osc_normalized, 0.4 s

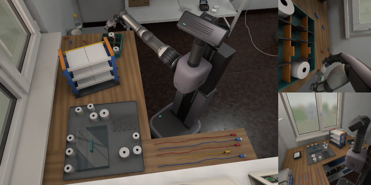R 112 -818 125, -12 -47 -88, 97 -25 0, 57, tips 12 4 105, 20 74 106, 5 74 105, -8 34 55. Base. Camera 753 392 1207, -34 -43 -84, -79 62 0

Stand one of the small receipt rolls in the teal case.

[0.054, 0.092, 0.594, 0.104, -0.032, -0.179, -0.39, 0.000, 0.000, 0.000, 0.000, 0.000, 0.000, 0.000, 0.000, 0.000, 0.000, 0.000, 0.000, 0.000, 0.000, 0.000]
